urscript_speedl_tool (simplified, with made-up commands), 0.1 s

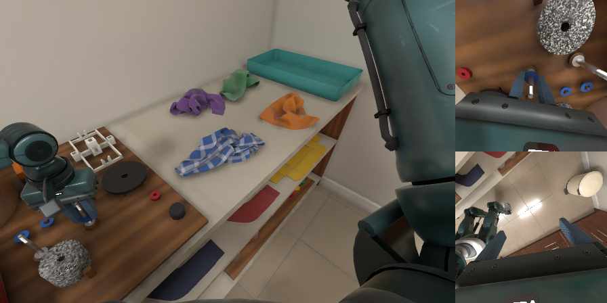R 447 137 296, 0 100 0, 89 0 46, 110. L -326 434 274, 0 100 0, -95 0 -30, 26. Base. Camera 1329, 0 66 75, 100 0 0

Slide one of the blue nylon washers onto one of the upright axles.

right: speedl(in_tool([0.000, 0.000, 0.000, 0.00, 0.00, 0.00]), a=5)
right: rq_move(0)
left: speedl(in_tool([-0.002, 0.003, 0.041, 0.00, 0.00, 0.00]), a=5)
left: rq_move(251)
set_base([0.000, 0.000, 0.00])
